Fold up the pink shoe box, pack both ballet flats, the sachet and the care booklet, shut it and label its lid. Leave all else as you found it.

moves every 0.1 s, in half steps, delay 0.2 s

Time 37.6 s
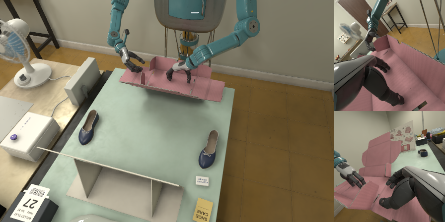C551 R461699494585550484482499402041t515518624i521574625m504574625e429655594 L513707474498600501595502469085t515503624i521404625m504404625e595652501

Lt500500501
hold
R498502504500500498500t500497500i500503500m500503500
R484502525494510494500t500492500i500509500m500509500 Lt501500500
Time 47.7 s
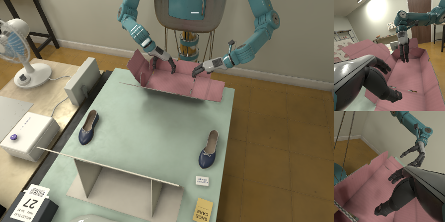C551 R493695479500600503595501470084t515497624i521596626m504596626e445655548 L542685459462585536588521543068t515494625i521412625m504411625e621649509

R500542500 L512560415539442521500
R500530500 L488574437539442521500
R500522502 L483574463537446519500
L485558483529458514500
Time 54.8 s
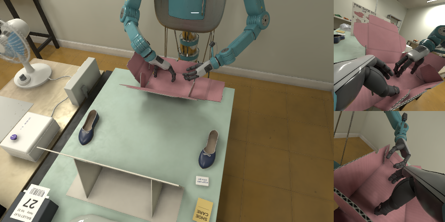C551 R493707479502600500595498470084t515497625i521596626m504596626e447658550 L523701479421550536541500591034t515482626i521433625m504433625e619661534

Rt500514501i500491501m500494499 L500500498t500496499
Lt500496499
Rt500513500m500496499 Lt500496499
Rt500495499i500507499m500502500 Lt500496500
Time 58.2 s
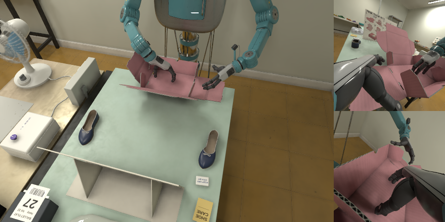C551 R493707479502600500595498470083t515498625i521596626m504596626e447658550 L548698469421550536541500591096t514535608i522371607m504371609e629656534

L497430480514488531500
Rt499501500 L460434469519486539500
L419458460519488539500
Rt499500500 L399482459516488535500
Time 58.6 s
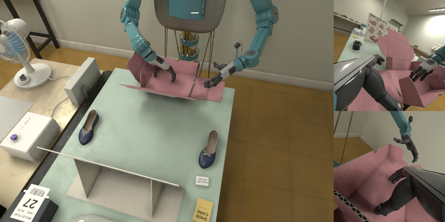C551 R493707478502600500595499469083t515498625i521596626m504596625e447658550 L547688466413536534536500593096t515536606i522370607m504370608e627657534

Rm501499501 L406500467512490527500
L437514480507494515500
L469520490
L490520499500498500500
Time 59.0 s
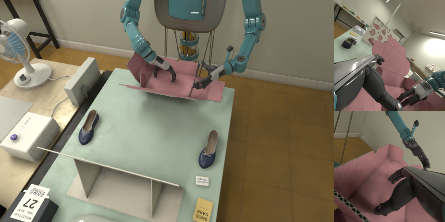C551 R493707478502600500595499469083t515498625i521596626m504596625e447658550 L530684459406513530530498595096t515536606i522370607m504370608e613663531

L497518508
L505512514498500500500
L507504521i500501500
Rt499499500 L506500524496500502500t500497503i500502502m500502501
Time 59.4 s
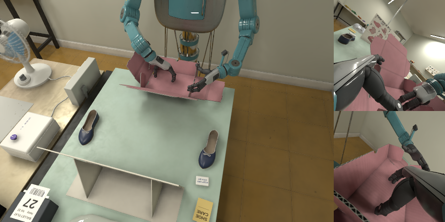C551 R493707479502600500595499469083t515498625i521596626m504596625e447658550 L526688459405511529529497596096t515536606i522370607m504370608e607665530

L506502526496500502500t500494505i499504503m500503502
L506504524496502502500t500493505i499505503m499504502
L506506522494502502500t500492505i500506503m499505502e507502519
L507508521492502503500t500494504i500505503m499504502e501502516
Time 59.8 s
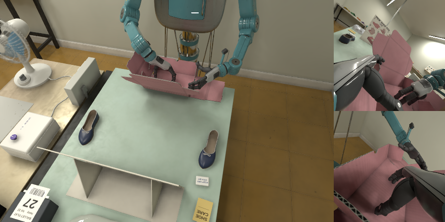C551 R493707479501600500595499469083t515498625i521596626m504596625e447658550 L527688464405511529529501596096t515532609i521373609m505370609e609666536

L505512516490500503500t499496503
Rt500499499 L503512508t497497502i500502502m500503502
L502510504496500502500t495497501i500502501m500503502
L502506500498502502500t496497501i500502501m499503502
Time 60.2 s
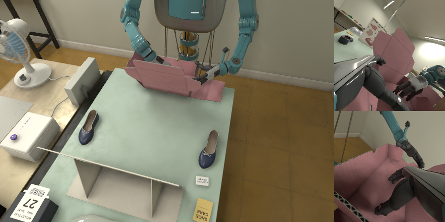C551 R493707479501600500595499469083t515498625i521596626m504596625e447657550 L529689468405510529530507595096t521524615i521379612m505374611e609666539

Li500502502m499503502
Rm502500502 Lt496499501
L502506500498500500500
Lt496499501i500502501m499502501
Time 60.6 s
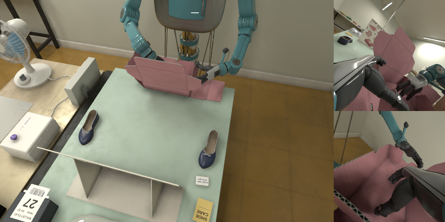C551 R493707479502600500595498469084t515497624i521596626m504596625e447658550 L529689468405510530530508595096t520521616i521381614m505377612e608666539

L504506500t495499501i500503501m499503502
Rt500500501 L504506498498500500500t495498501i500503502m499503503
Lt495497501i500503502m499504503
Lt495496501i500504502m499505503
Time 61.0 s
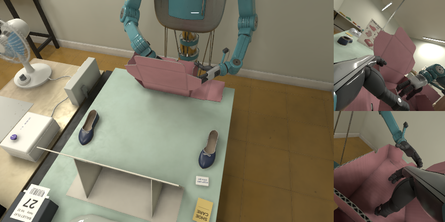C551 R493707479502600500595498469084t515497624i521596626m504596625e447658550 L529689468405510530530508595096t521518619i521384616m505379614e609666539

L500506500498500500500t495496502i500504503m499505503
Rm502500501 Lt495497501i500504502m499504502
L502508500498500500500t495497501i500503502m499504502
L502508498t495497501i500503502m499504502
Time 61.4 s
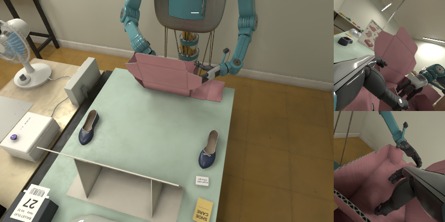C551 R493707479502600500595498469084t515498625i521596626m504596626e447657550 L530689468405510529530509595096t521513621i521388619m505383618e608666539

L500508498496502500500t494497501i500503502
Lt494497501i500504502m499504503
Rt500499499 L500506498498500502500t494497501i500504502m499505503
L500508498498500502500t494497500i500504501
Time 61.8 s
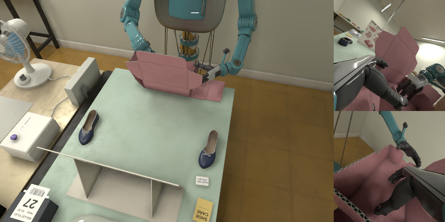C551 R493707479502600500595498469084t515498625i521596626m504596625e447657550 L530690468405511530531511595096t522509622i521391621m505386619e608666539

Lt494497501i500503502m500505502
Rm501500501 L500508500496500500500i500503501
L500508500496500500500t494494503i500507504m499508504
L500508500496500500500
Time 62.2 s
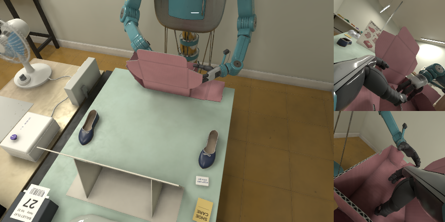C551 R493707479502600500595498469084t515497624i521596626m504597625e447658550 L530690468405510530531512594095t522503624i520396623m505390622e607667538

hold
L498508498496500502500t494493501i500509502m499510501
Lt494494500i500507501
L498508500496502500500
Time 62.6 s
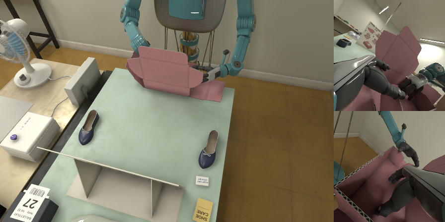C551 R493707479502600500595498469084t515497624i521596626m504597625e447658550 L530690468405511529530514594082t522496627i520402627m505396626e606667538

Rt500500501 L498508502496502500500i500502500
Lt495500499i500502499m500503499
L500508500
Lt495500499i500502499m500503500
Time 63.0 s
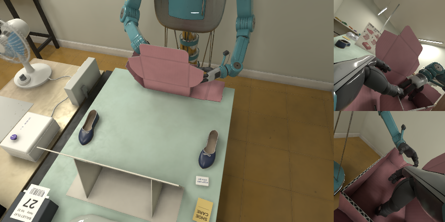C551 R493707479502600500595498469084t515497624i521596626m504596625e447657550 L529691467405510529531517594066t521488627i520410628m504404626e605667538

Lt495499499i500503499m499505500
Lt495499499i500503499m499506500
Lt495497499i500505500m499507500
Rt500499499 Lt496493498i500509499m500511500
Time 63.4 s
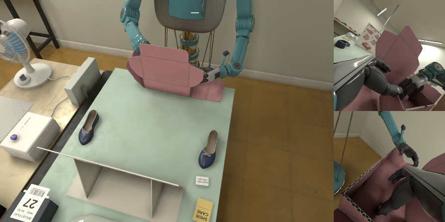C551 R493707479501600500595499469084t515498625i521596626m504596625e447657550 L530691467405510529531517594059t521484626i520414626m505407625e605667538

L498506500500500500500t496492497i500510498m500512499
Lt497492497i501509498m500511499
Lt497499500i501503500m499506500
Lt497505501i500498501m499502501
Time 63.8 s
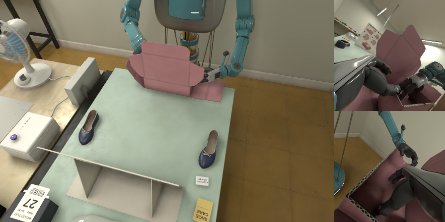C551 R493707479502600500595498469084t515497624i521596626m504597625e447658550 L529692467405510529531518594040t518476623i520425625m505419625e604667538

Lt497507501i500496500m499500500
R498508506t501496500i500503500m502503501 Lt497508501i500496500m500499500
R498486506 Lt497508500i500497500
R500462504t500506500i500496500m500495500 Li500497500m500499500
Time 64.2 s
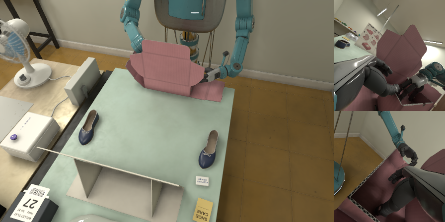C551 R493707479502600500595498469085t515497624i521596626m504597625e447657550 L529691467405510529531518594040t518477624i521424625m504421625e604667538

R500436498t500506501i500496500 Lt497507500
R500422500t500506500i500496499m499496499
R501412508t500505500i500496500m500496500
R504420530i500495500
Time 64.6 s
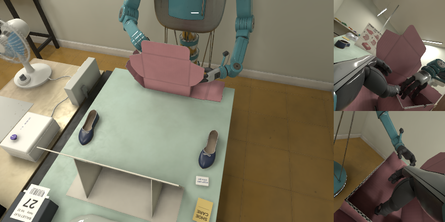C551 R492698479500600502595501470079t516499625i521594626m504593625e444655548 L529691467405510529531518594046t519481624i521420625m505420625e604667538

R504442562t500505500i500495500
R502468588t500516500i500489500m500494499
R499488600t499500500i500501500m500499500 Lt495505500
R485498599i500503500
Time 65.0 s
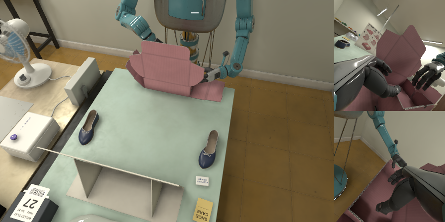C551 R493684486499600502595501470070t516504624i521589625m504590625e441655551 L529691467405510529531518594046t520481624i521420625m505420625e604667538

R468502592502500498500t500492500i500505500
R444506582501506482500e450494615
R425508573499518460500e450482651
R408510560496528444500e459470664
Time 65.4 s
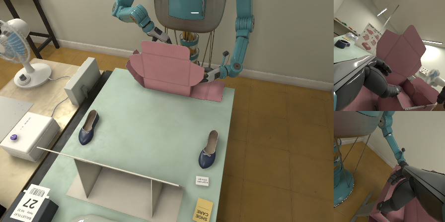C551 R489682508501600502595500469069t515505625i521589625m504589625e430656573 L529691467405510529531518594047t520482624i521420625m505420625e604667537

R399510547494532437500e482466645
R392512531496534436500e509480607 Li500499500
R389516516496536436500
R390520498494536435500
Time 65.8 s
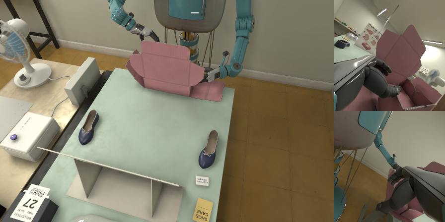C551 R471683520540592495580463453070t515504625i521589626m504589625e426651603 L529691467405510529531518594047t520482624i521420625m505419625e604667538

R397524477492536435500
R421532458493534433500
R455544449495534433500
R493550453496530442500 L502506502
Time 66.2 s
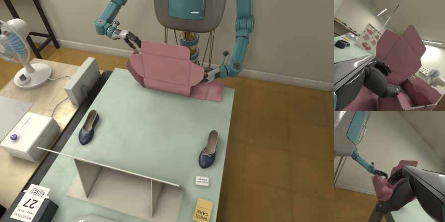C551 R451686518573564478542432440070t515504625i521589626m504589625e433657600 L529691467405510529531518594047t520482624i521419625m505419625e604667538

R526548466497524454500
R534536478498516470500
R521518489
hold
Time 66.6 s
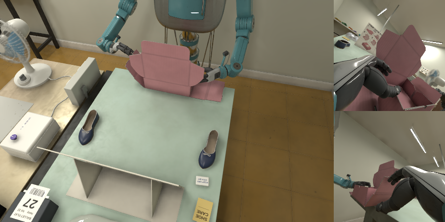C551 R451694509586532461501421438070t515504625i521589626m504589625e443664588 L529691467405510529531518594047t520482624i521419625m505419625e604667538

hold
hold
hold
R507490490493498522500
R511478481485494543500
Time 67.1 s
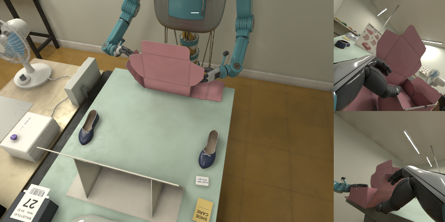C551 R453695508586529459498421438070t515504625i521589626m504589625e444664588 L529691467405510529531518594047t520482624i521419625m505419625e604667538

R514470477480492553500
R516472477480492555500
R518472477480492555500e477488516
R518472475480490551500
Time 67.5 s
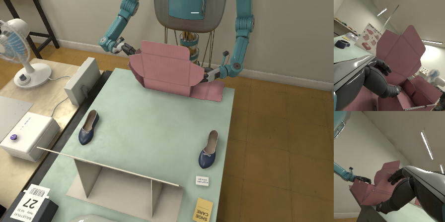C551 R455691504574552458528419449070t515504625i521589626m504589625e442663592 L529691467405510529531518594047t520482624i521419625m505419625e604667538

R524478474487484537500
R534486470492478524500
R540490467497472512500
R543492465502470506500t500501500i500499500m500499500
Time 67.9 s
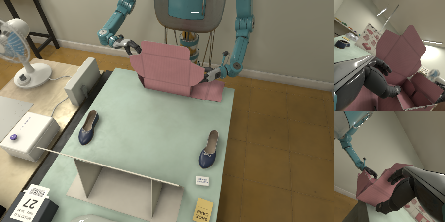C551 R459687499562567459553426460070t515504625i521589626m504589625e438661592 L529691467405510529531518594048t520482624i521419625m505419625e604667538

R545496465504472506500t500502500i500498500
R544502469503474508500t500507500i500496500m500497500
R546510473503482508500t500510500i500494500m500496500
R546516475505488510500t500506500i500496500
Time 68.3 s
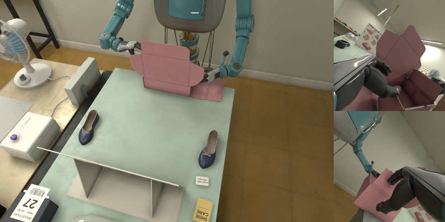C551 R468686493565571472565429472068t515505625i521587625m504588625e436660579 L529691467405510529531518594048t520482624i521419625m505419625e604667538

R544522479505492514500t500497500i500502500m499500500
R539524483507494517500m500501500
R529528488507496521500m500503500
R519528493508498525500t500501500i500498500m500499500
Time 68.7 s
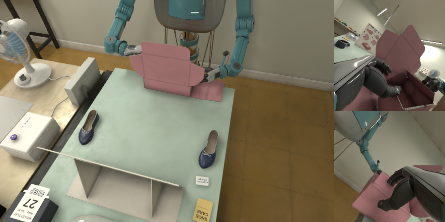C551 R476690488561577480573436476060t515510625i521585626m504585625e438660570 L529691467405510529531518594048t520482624i521419625m505419625e604667538

R510526497508500527500t500503500
R506524498508500529500t500506500i500495500m500496500
R502520498508500527500i500497500
R500518498508500525500t500505499i500496500m500497500
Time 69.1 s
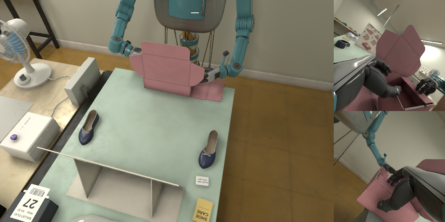C551 R480696487547587486583450474060t515510625i521584625m504585625e438660567 L529691467405510529531518594048t520482624i521419625m505419625e604667538

R498514500507500521500t500505499i500496500m500496500
R498512500505500518500t500505500i500495500m500496500
R498512502505500516500t500504500i500495500m500496500
R498512500505500516500t500504500i500495500m500496500
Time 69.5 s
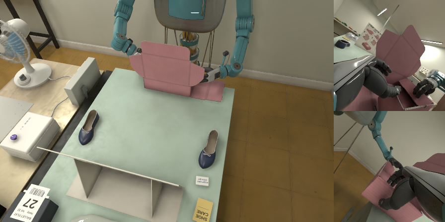C551 R479699487533594490590466472049t515516624i521580625m504581625e436658566 L529691467405510529531518594048t520482624i521419625m505419625e604667538

R496512500505500514500t500504500i500495500m500496500
R496510500505500512500t500504500i500495500m500496500
Rt500504499i500495499m500496500
Rt500504499i500495499m500496500
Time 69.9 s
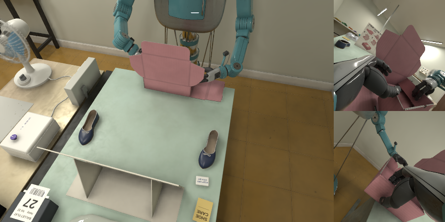C551 R478701488523597493593476471040t516521624i521576625m504576625e435658565 L529691467405510529531518594048t520482624i521419625m505419625e604667538

Rm500496500
Rt500503500i500496500
Rt500504500i500495500m500496500
hold
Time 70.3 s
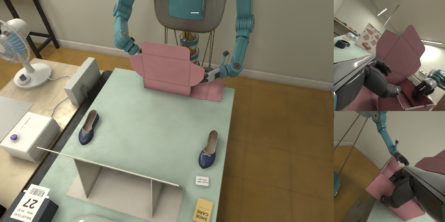C551 R478701488521598494593479471033t516524624i521572625m504573625e435657564 L529691467405510529531518594048t520482624i521419625m505419625e604667538

R500502500t500503500
Rt500501500i500498500
Rt500499500i500499500m500499500
R500502500500500502500t500501500
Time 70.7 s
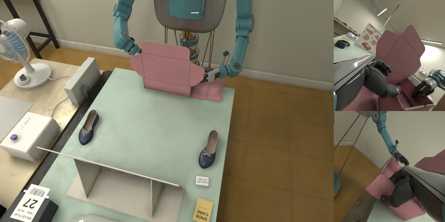C551 R478701488520598494593479471031t516525624i521571625m504571625e435657564 L529691467405510529531518594048t520482624i521419625m505419625e604667538

R502508500503500510500t500505499i499496499m500497499
R502514500507500521500t501509498i499494499m500496499
R504518498508500527500
R504520498508500527500t501510498i500494499m500496499
R502514498507500519500t501514496i500491498m500495499
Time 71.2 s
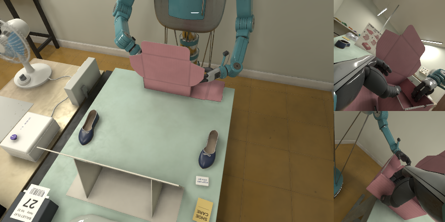C551 R478703488511599497595488470026t516528623i521568625m504569625e435657562 L529691467405510529531518594048t520482624i521419625m505419625e604667538

R498510500t501515496
R496510502t501517495i500490497m500494499
R494510504t501518495i500489497
R492510503500500498500t501518494i500488497
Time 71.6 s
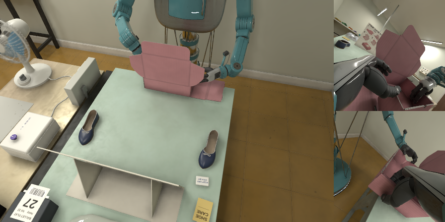C551 R478704488501600500595499470023t516529623i521566625m504567624e436656560 L530691467405510529531518594048t520482624i521419625m505419625e604667538

R490508503498500494500t501519494m500493498
R490508503497500490500t501519494i499487496
R490508503497500490500
R490508503499500490500t501519493i499484495m500491497
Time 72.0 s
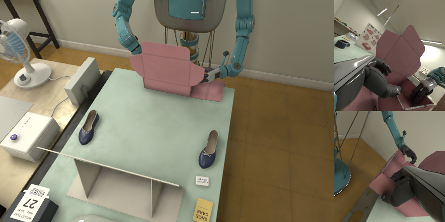C551 R477704488505600499595495470021t516531623i521567625m504567625e435656562 L530691467405510529531518594048t520482624i521419625m505419625e604667538

R490506503499500490500
R490506503497500490500t502519493i500483495m501490497
R492506503497500490500
R494504502497502488500
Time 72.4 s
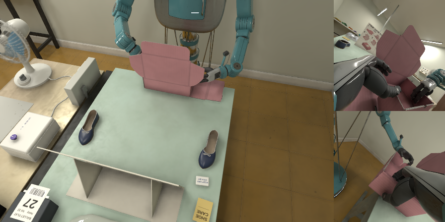C551 R476704488512599497595488470019t516533622i521567625m504568625e435657563 L530691467405510529531518594048t520482624i521419625m505420625e604667538

R494504502497500488500
R496502502497500488500t501518494i499483494m500489496
R498502502497500488500
R498500502497500488500
